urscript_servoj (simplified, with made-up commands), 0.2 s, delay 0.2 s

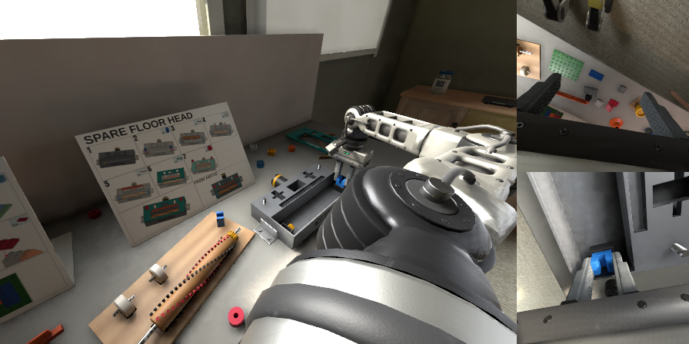R joints 102 121 -104 80 -95 86 -113, 124 -685 51, 0 1 -100, 96 -29 0, 26. L joints 132 56 -80 126 138 -109 81, 237 194 345, 0 0 -100, 0 100 0, 110. Torso joints 325. Base. Head -59 35. Camera 85 -76 456, 42 -71 -57, -86 -51 0
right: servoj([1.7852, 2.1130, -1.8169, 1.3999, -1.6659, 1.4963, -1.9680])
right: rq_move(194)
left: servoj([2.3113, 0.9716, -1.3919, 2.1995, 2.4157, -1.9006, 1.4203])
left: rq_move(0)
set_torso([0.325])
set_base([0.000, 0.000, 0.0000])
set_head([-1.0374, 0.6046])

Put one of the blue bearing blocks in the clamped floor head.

right: servoj([1.7869, 2.1109, -1.8340, 1.3945, -1.6630, 1.4806, -1.9698])
right: rq_move(205)
left: servoj([2.3114, 0.9703, -1.3921, 2.1989, 2.4157, -1.9005, 1.4209])
